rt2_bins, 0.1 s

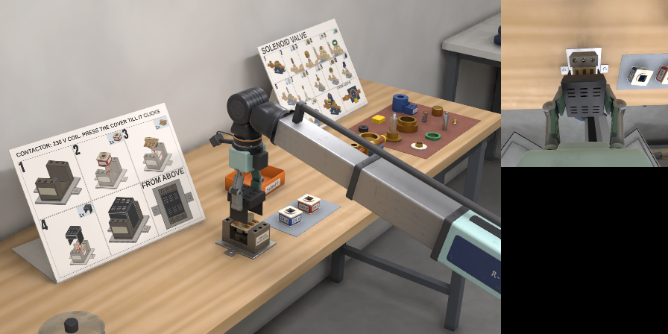R 571 -623 119, 0 0 -100, -73 -68 0, 57. Base. Camera 846 1037 1003, -15 -89 -43, -99 16 2

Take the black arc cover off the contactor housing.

0 136 137 133 128 128 128 135 128 128 128
